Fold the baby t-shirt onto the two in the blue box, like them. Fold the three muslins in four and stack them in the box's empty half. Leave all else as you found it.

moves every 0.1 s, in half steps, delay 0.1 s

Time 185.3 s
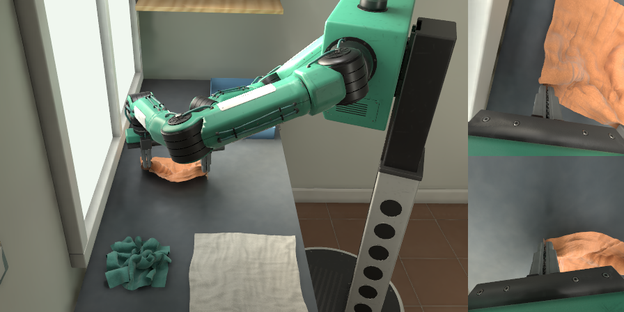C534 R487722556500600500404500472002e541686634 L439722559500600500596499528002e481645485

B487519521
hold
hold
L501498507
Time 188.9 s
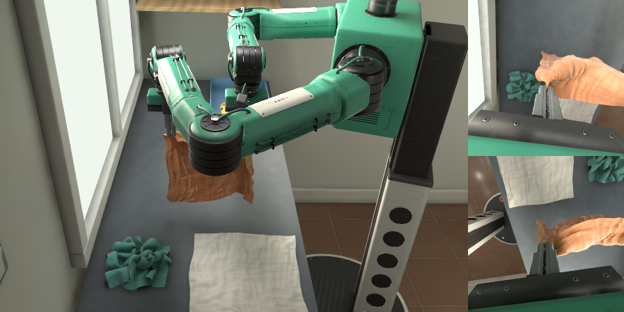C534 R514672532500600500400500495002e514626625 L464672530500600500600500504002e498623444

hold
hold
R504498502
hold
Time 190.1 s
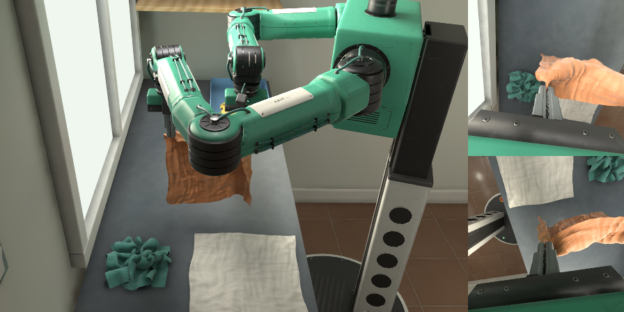C534 R514672532500600500400500496002e514626625 L464672530500600500600500504002e498623444

hold
hold
hold
hold
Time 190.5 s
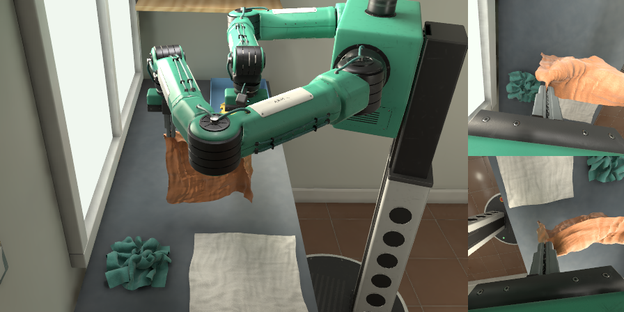C534 R514672532500600500400500496002e514626625 L464672530500600500600500504002e498623444

hold
hold
hold
hold
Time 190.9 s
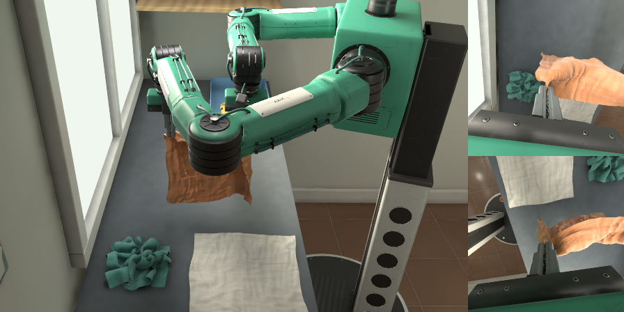C534 R514672532500600500400500496002e514626625 L464672530500600500600500504002e498623444

hold
hold
hold
hold
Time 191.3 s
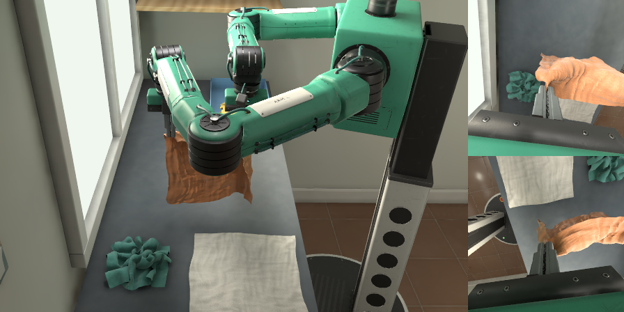C534 R514672532500600500400500496002e514626625 L464672530500600500600500504002e498623444

hold
R502500510 L502500510
R503502519 L502500520
R503504525 L502502527
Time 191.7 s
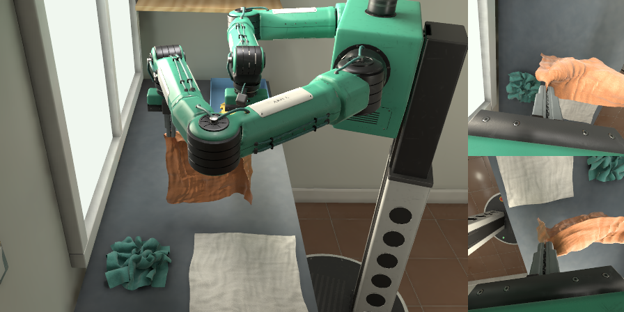C534 R514672533500600500400500496002e514626626 L464672531500600500600500504002e498623445

R503504529 L501504529
R502506531 L500506530
R501508533 L502508531
R503510534 L502510536
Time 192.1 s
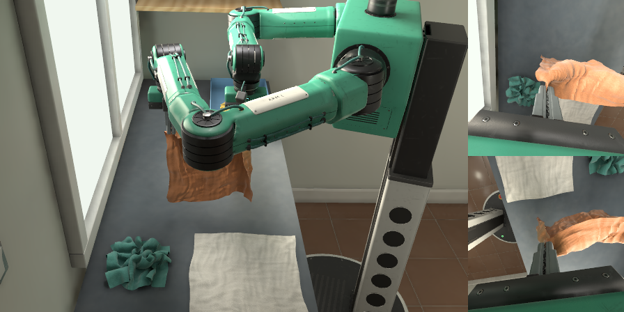C534 R514674539500600500400500496002e514627631 L463674537500600500600500504002e494624449

R504512538 L502512538
R504516543 L502516542
R501518544500502500500 L503518545
R502522546 L502522546
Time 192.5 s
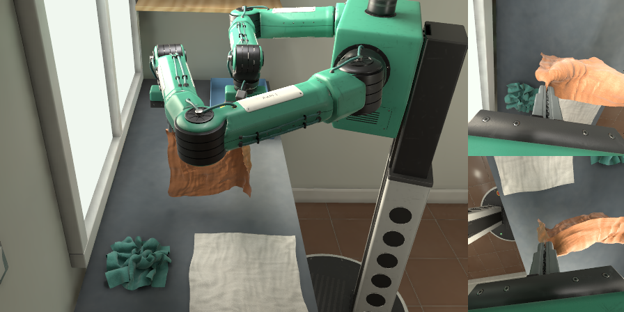C534 R514677548500600500400500496002e516629639 L463677546500600500600500504002e491626456

R502528548 L500526548500500500500
R501534550 L501532550e481510546
R502536553 L502536553e481512551
R501540555 L501540555
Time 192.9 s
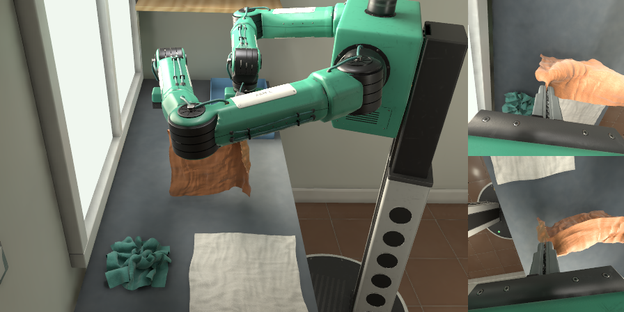C534 R514684558500600500400500497002e518633650 L462684556500600500600500504002e487629465

R501544555 L501544555
R501546555 L502544553
R502544553 L503542551
R503542551 L501542550
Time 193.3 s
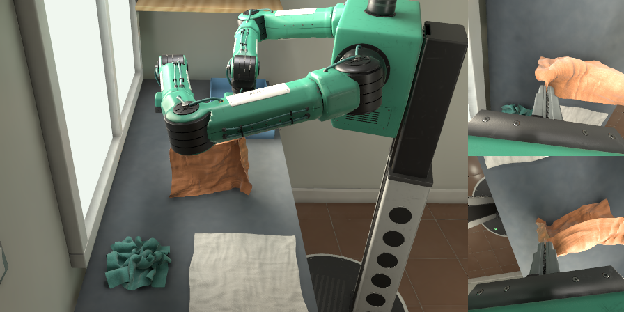C534 R513694570500600500400500497002e523638661 L462694568500600500600500504002e483634476

R503540549 L501540550
R502538548 L502538548
R500538548e525506543 L500536546
R500538546e525508539 L501536544
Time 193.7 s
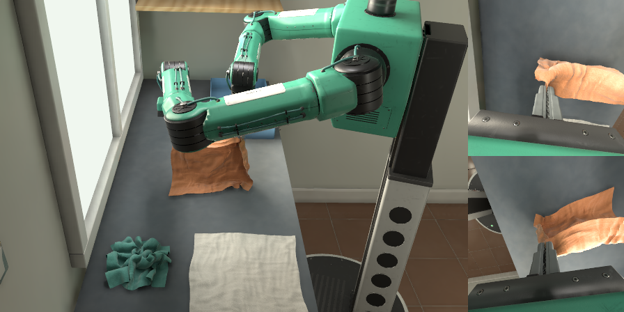C534 R513703580500600500400500497002e529642671 L462703578500600500600500504002e482639487

R502536542 L502536542
R501534539 L501534539
R502532538 L502532538
R501530535 L502530536
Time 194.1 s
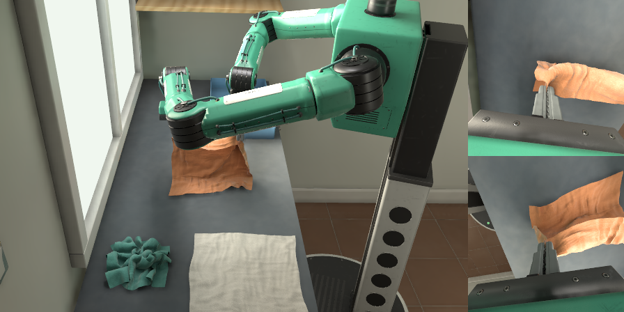C534 R513711589500600500400500497002e534644678 L461711587500600500600500504002e482644496

R501528533 L501528533
R501526529 L499524528e502508538
R502524527 L500524526
R501522524 L502520522
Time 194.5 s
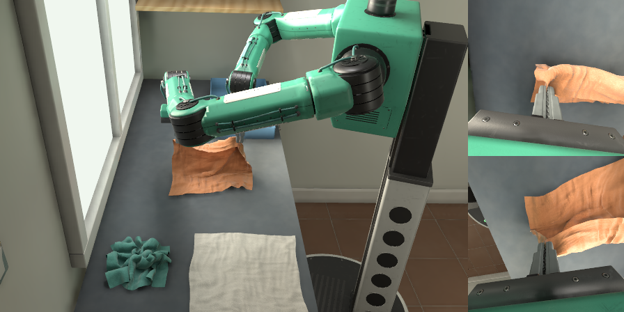C534 R513717596500600500400500497002e539646684 L461717594500600500600500504002e483647504

R501518518 L503518519
R502510510 L502510512
hold
hold
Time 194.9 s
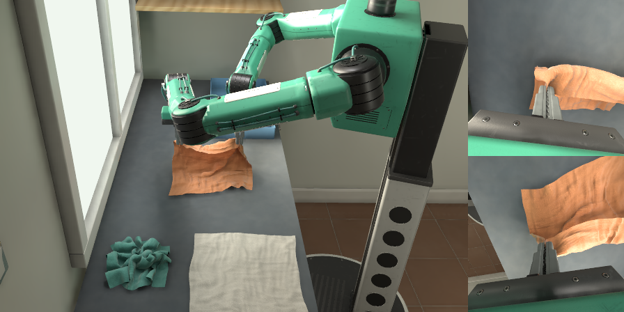C534 R513721600500600500400500497002e542648686 L461721598500600500600500504002e483649509

R501498498
hold
hold
hold
R501498498 L501498498
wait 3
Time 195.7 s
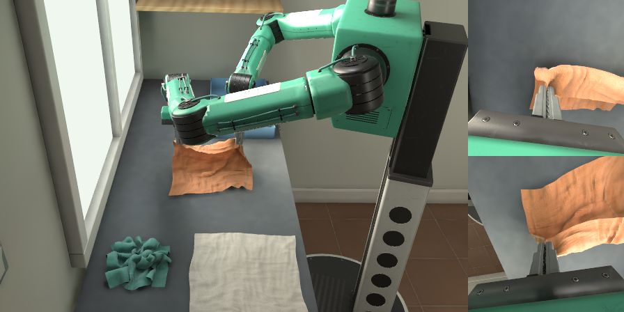C534 R512721600500600500400500497002e542648686 L461721598500600500600500504002e483649509

R501498513502500501500 L501498513
R499500528506500500500 L498498530
R498502540509500499500 L498500547
R498502547509500499500 L497500555
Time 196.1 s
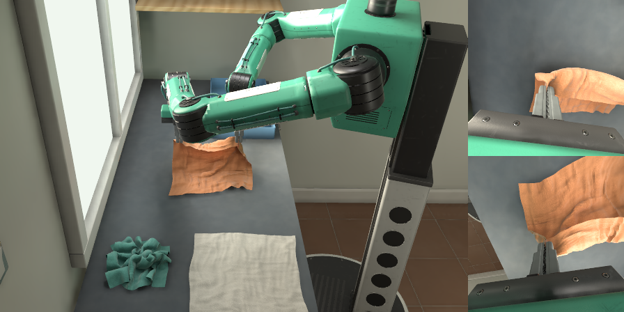C534 R512721604500600503400500497002e543647688 L460721602500600500600500504002e484649512

R496500552511500500500 L497500559
R495500554513498501500 L499500560499502502500
R496500552513498501500e510480517 L498502558
R497500549511500500500 L497500555
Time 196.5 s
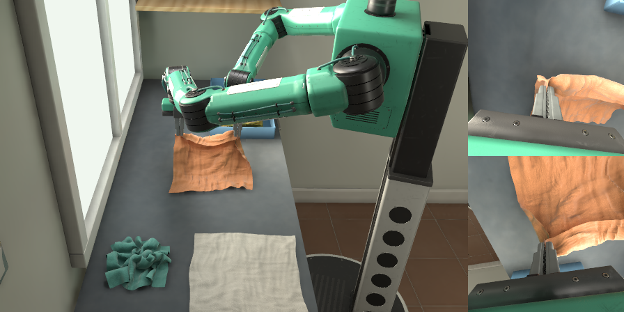C534 R511722615500599511400500496002e546644692 L459721615500600499600500503002e486650526

R498500540508500501500 L498500547
R498500532508500501500 L498500536
R499498517 L499498519
hold
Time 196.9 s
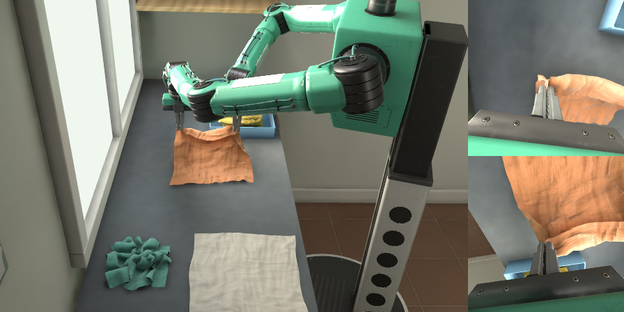C534 R510722624499599517400500496002e548641695 L459722625500600499600500503002e490650539

R502498496
hold
hold
hold
hold
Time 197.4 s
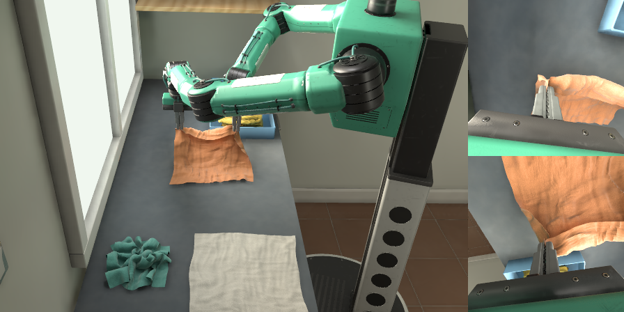C534 R510722624499599517400500496002e548641695 L458722625500600499600500503002e490650539

hold
hold
R502496494498500499500 L505494489502498501500
R505492489496498498500 L505490478
R505490483496496498500 L505490472500496500500e489494474
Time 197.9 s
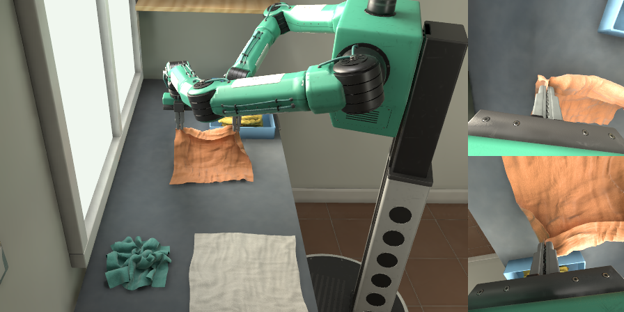C534 R510722624499599517400500496002e548641695 L459722625500600500600500504002e490650538

R504492480496496500500 L507492468e489496474
R505494478496496500500 L506494466501496498500e490500468
R506494476494498500500 L505494461501496498500e489498459
R506494470494498500500 L507494457500496500500
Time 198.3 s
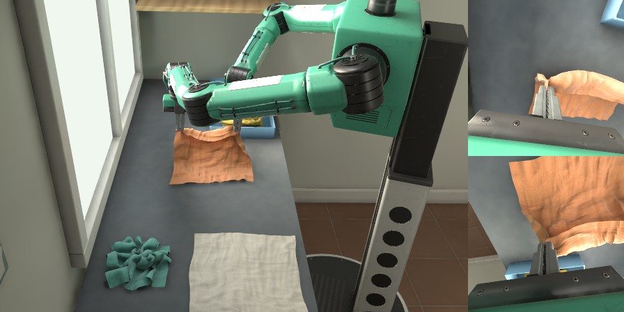C534 R511720620500599513400500493002e548641695 L459720618500600500600500507002e487649531

R506498466492496499500 L508498454500496500500
R507502462492496499500 L508502449
R507506457489498500500 L508506445500498500500
R507514451489500500500 L509514443
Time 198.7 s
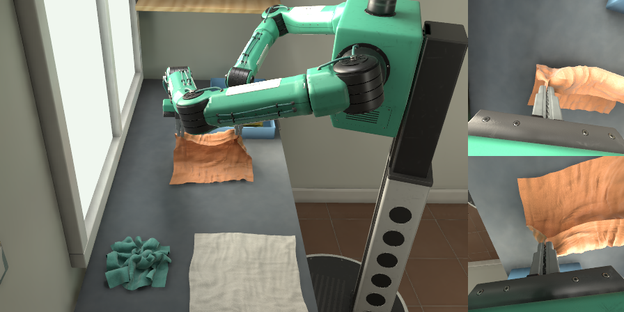C534 R512720614500600508400501490002e546643693 L461720609500600500600500509002e485649520

R507520447489498500500 L507520442500498500500
R507526447 L506526444
R508530449496498500500 L508530445500498500500
R506536455e479524463 L508536449
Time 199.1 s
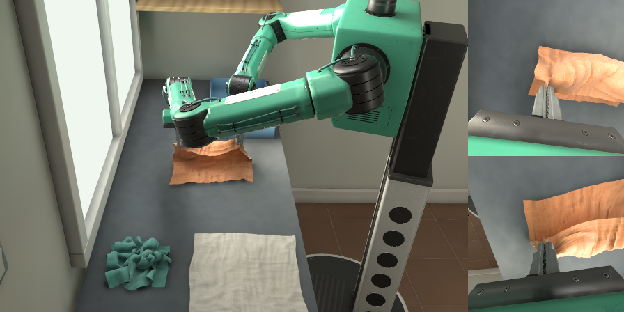C534 R513725603500600501401501489002e543649688 L462724597500600500599500511002e484651508

R505542457499498502500 L507542453500498500500
R505544461 L508546460e506514474
R505544467500498500500 L505544467500498500500e508514482
R504540476 L504538476
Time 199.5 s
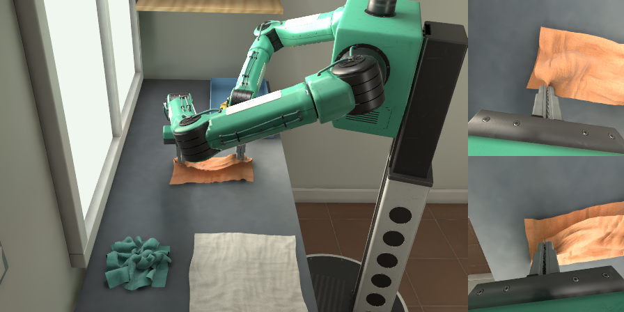C534 R514734593500600500401500488002e540655680 L463734587500600500599500512002e485655499

R504536480 L505536478
R504532484 L502532484
R503530488 L503530488
R503526493 L504526491
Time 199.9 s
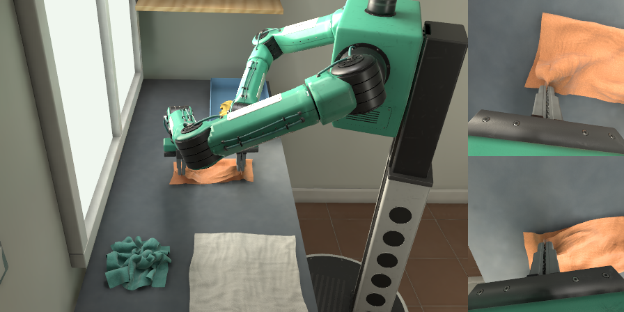C534 R514742588500600500401500487002e539660674 L463742582500600500599500513002e487659496

R502522494 L503520493
R503512497 L503510497
L503502499
R503498499
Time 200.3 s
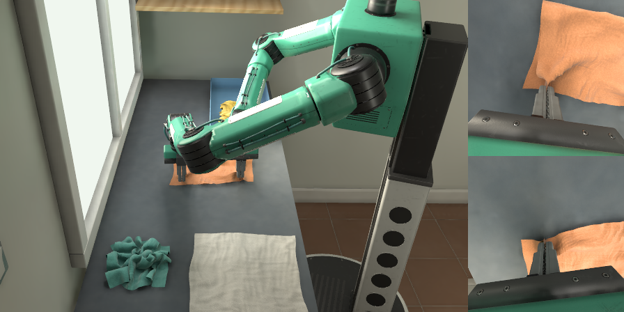C534 R514747587500600500401500487002e539663672 L464747580500600500599500513002e488661496

hold
hold
R502504501501500503500 L502502501499500502500
R501508503 L502508501500500506500
R503510503500500504500 L502510501500500506500
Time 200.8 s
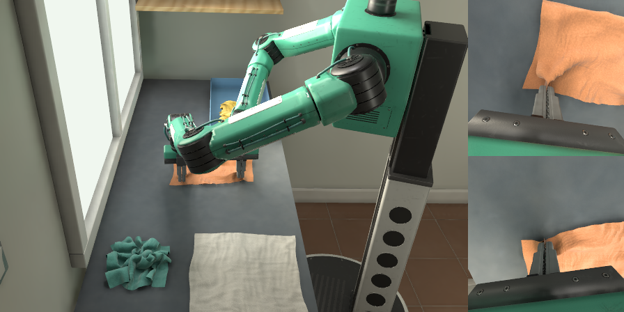C534 R514747587500600500401500487002e539663672 L464747580499600500599501513002e488661496

R503510503 L502510501500500506500
hold
hold
L500498500
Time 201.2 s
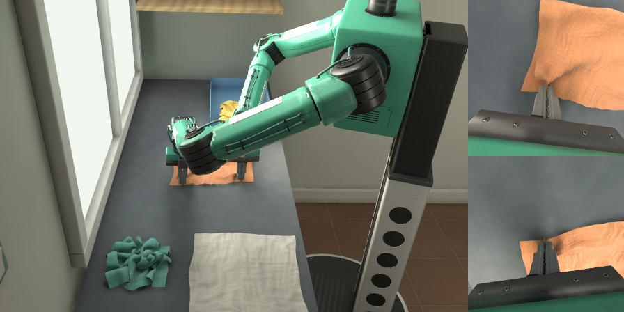C534 R515749588498600500401498487002e540664673 L464750581495600500599505513002e489662497

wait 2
L502500501
hold
R501500498 L503502499
R503500499502502501510 L501502498500500500506
